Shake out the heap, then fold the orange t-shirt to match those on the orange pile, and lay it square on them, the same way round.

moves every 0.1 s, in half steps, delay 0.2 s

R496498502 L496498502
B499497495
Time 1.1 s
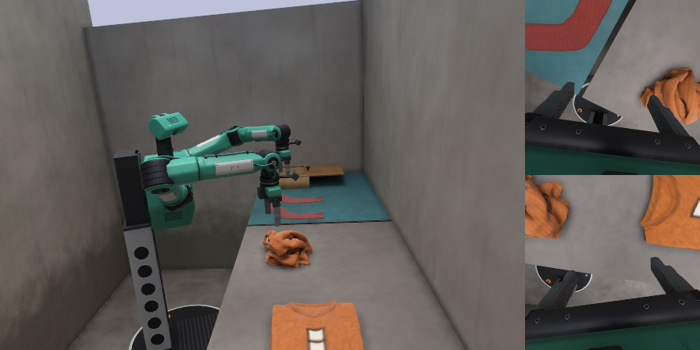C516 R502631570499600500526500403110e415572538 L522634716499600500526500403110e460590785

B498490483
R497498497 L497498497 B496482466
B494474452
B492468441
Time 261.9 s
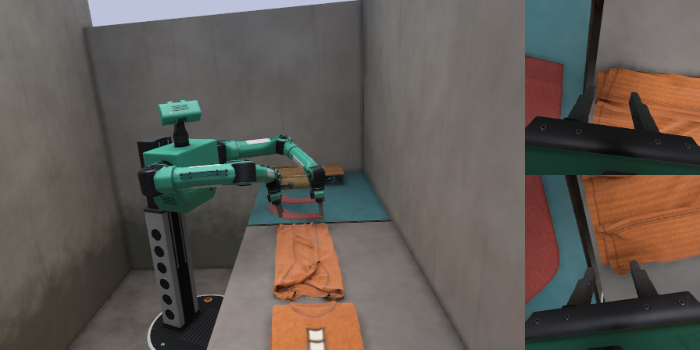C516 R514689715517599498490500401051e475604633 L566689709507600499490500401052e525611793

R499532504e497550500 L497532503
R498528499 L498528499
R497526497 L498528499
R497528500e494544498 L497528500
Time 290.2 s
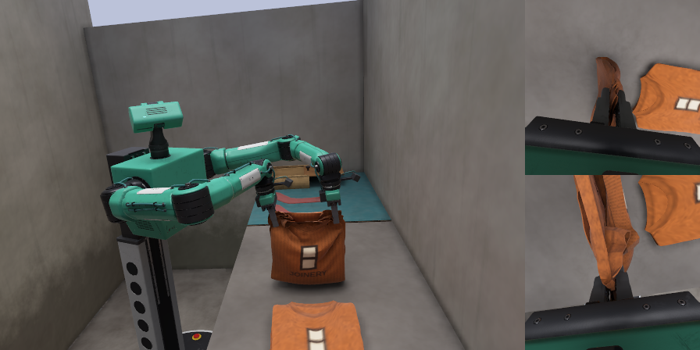C516 R505638575520598498489500401010e448581495 L559638569509600499489500401010e527584659

R500458500e500464500 L497458500e500464494
R500462500e502466501 L497460500e500466494
R497462500e500466500 L497462500e501468496
R496460502e500464500 L497462500e501466496
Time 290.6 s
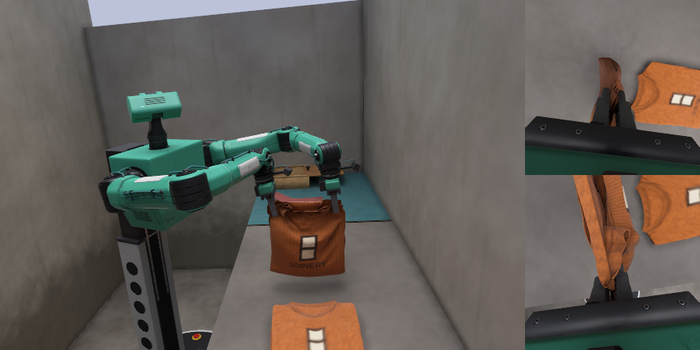C516 R505629574520598498489500401010e448572495 L559629569509600499489500401010e527575659

R497458500e500462500 L497458500e500462494
R497460500e500464500 L497458500e500464494
R497464500e501468498 L497462500e501468496
R497474500e503472500 L497474500e501472496
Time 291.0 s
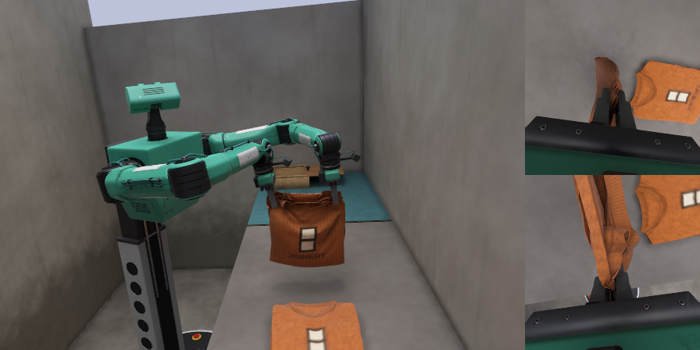C516 R505620575520598498489500401010e448563495 L559620569509600499489500401010e527567659

hold
hold
hold
L497494500
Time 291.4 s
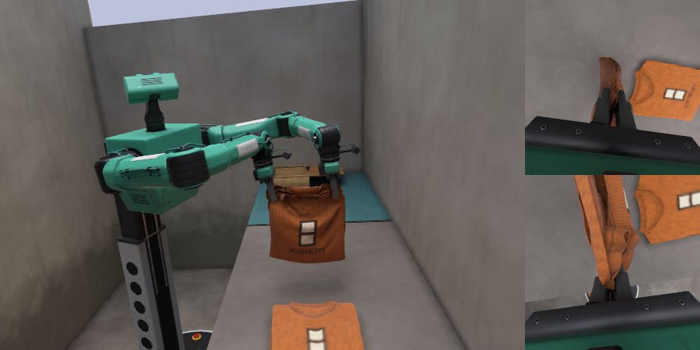C516 R505614575520598498489500401010e448557495 L559614569509600499489500401010e527560659

hold
hold
hold
hold
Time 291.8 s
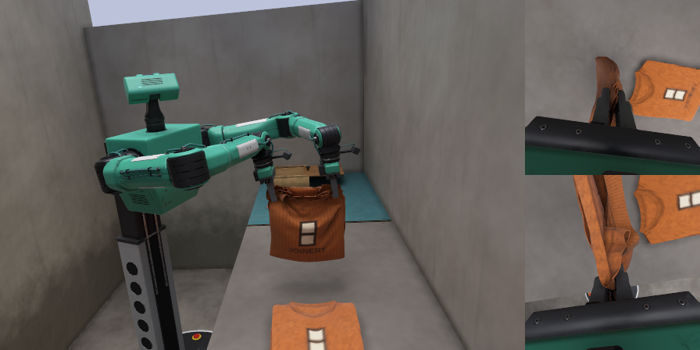C516 R505615574520598498489500401010e448558495 L559615569509600499489500401010e527561660

hold
hold
hold
hold
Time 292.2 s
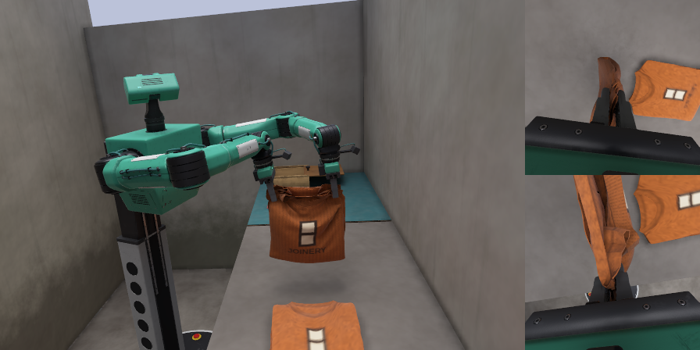C516 R505615574520598498489500401010e448558495 L559615569509600499489500401010e527560660

hold
hold
hold
B502496498
B507487493
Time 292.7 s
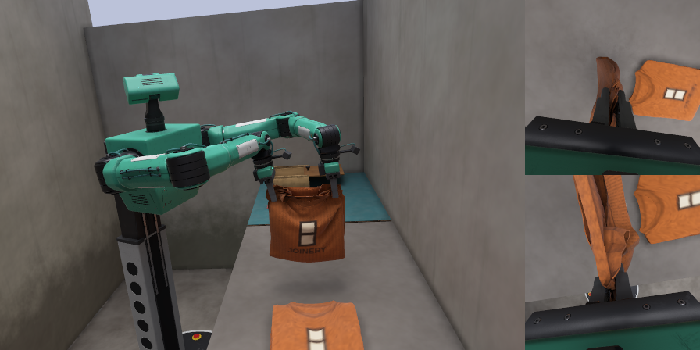C516 R505615575520598498489500401010e448558495 L559615569509600499489500401010e527560659

B514475487
B520463481
B524454477
B526448474
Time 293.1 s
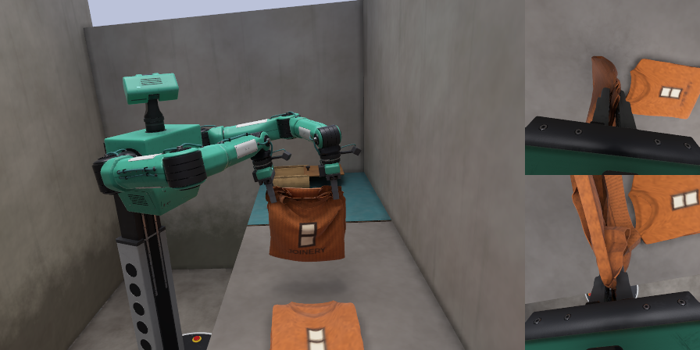C516 R504614568520598496487499401010e446558487 L558614561509600498487499401010e528561650

B527447472
B527449473
B524454476
B519463481
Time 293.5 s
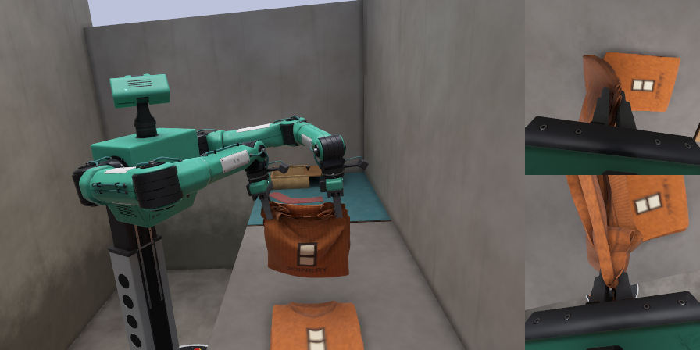C516 R500615536519598496481500402010e435558459 L553615526509600499481501402010e530560614

R498496506 B514474486
B508486492
L502496513497500500500
hold
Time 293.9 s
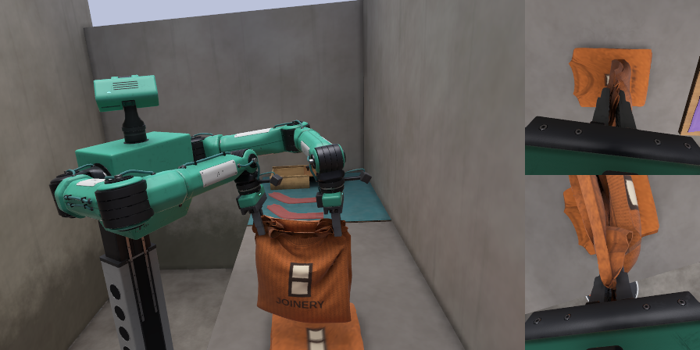C516 R493615506519598495474500403010e425557438 L546615492509600499474501403010e529560588

L499498507
hold
hold
hold
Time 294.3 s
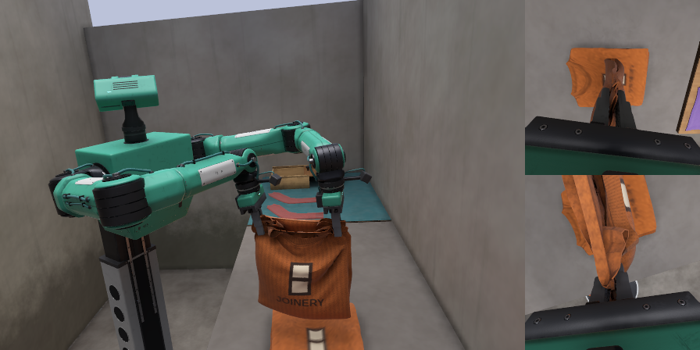C516 R493614506519598494474499404010e425557437 L546614492509600497474500403010e529560586

hold
hold
hold
hold
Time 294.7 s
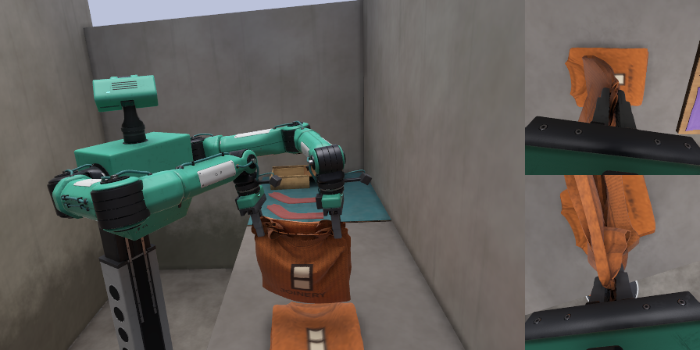C516 R493615505519598495473500404010e425557436 L546615491509600498474500404010e529561586

hold
hold
hold
hold
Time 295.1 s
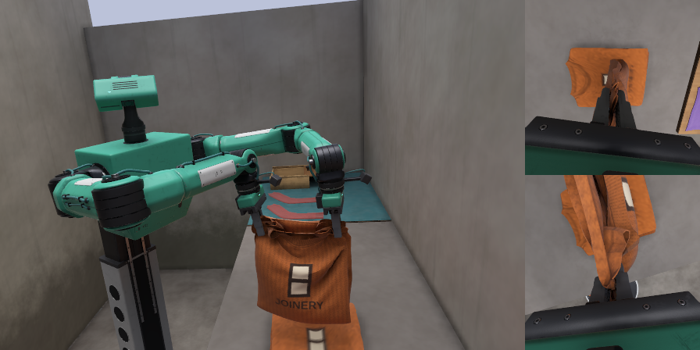C516 R493614506519598494473500404010e425557436 L546615492509600497474500404010e529561586

hold
hold
hold
hold
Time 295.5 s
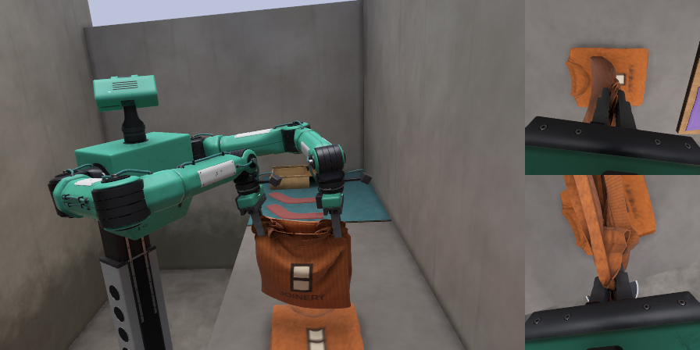C516 R493614506519598494474500404010e425557436 L546615492509600498474500404010e529561586

hold
hold
hold
hold
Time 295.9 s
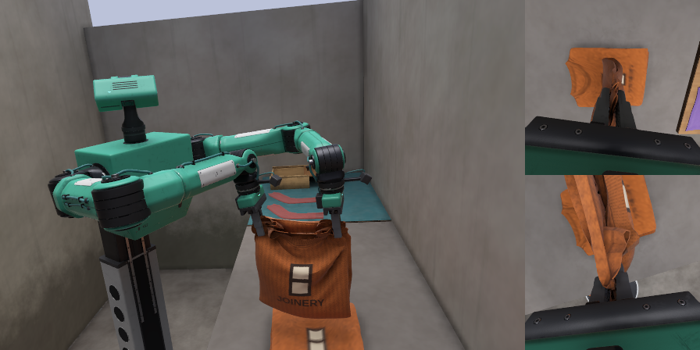C516 R493614506519598494473500404010e425557436 L546615491509600498474500404010e529561586

hold
hold
hold
hold
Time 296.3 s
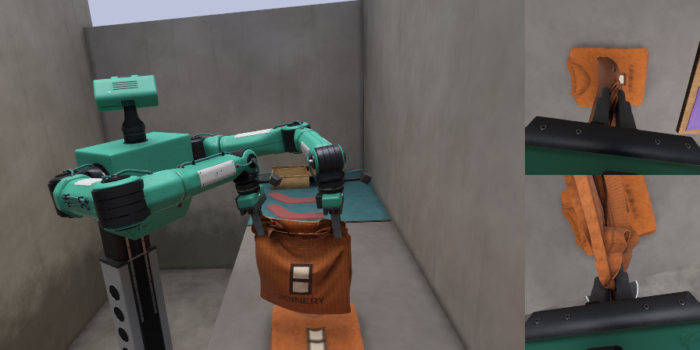C516 R493614506519598494473500404010e425557436 L546615491509600498474500404010e529561586

hold
hold
hold
hold
